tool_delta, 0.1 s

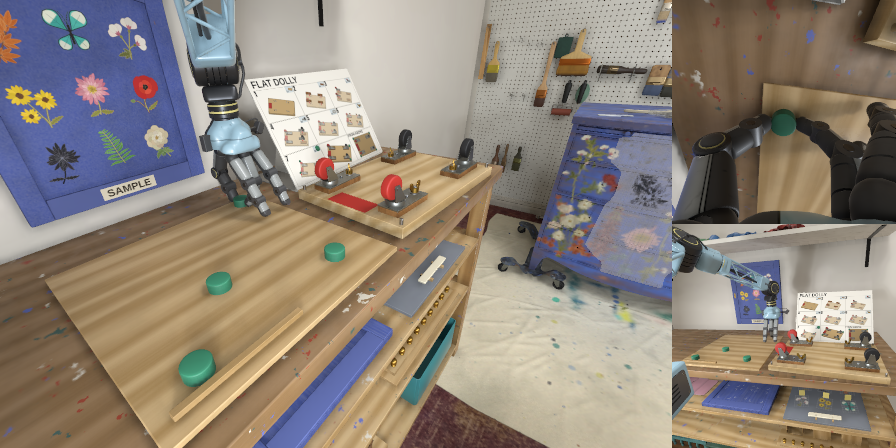R -234 289 677, 0 100 1, 83 0 -56, 30, tips 0 -29 175, 30 111 167, 0 25 178, -30 111 168. Base. Camera 321, -2 48 88, 100 4 0

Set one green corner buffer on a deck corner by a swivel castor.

R500500500500500500485t500510497i500492505m500482494r500494504 B500500500
